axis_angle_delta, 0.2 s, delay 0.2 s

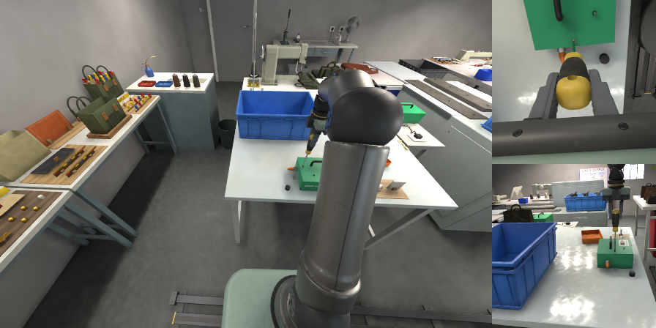R 587 -122 256, 0 -1 -100, -100 4 0, 31. Base. Camera 12 152 705, 69 2 -72, 2 -100 0

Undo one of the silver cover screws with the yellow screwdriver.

position: -0.1 -0.1 -0.3; rotation: 0.00 0.01 1.00 56.1; gripper: 2.2
base: 0.0 0.0 0.0
